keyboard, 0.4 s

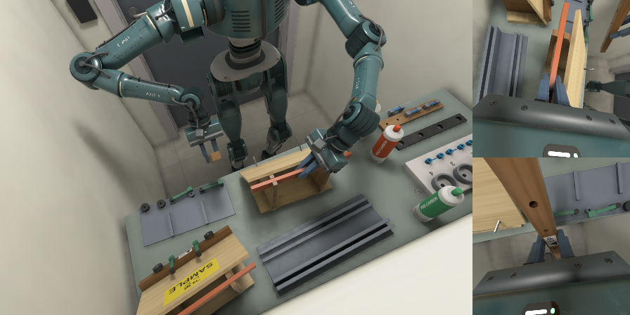R -153 731 444, 14 90 -42, -92 -4 -39, 25. L 121 648 331, -55 81 -18, -32 -1 95, 9. Base. Camera 842, -8 86 51, 100 10 0

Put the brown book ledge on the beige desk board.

R> d22 r2 w13 i1 e11 l13 x25 L> x9
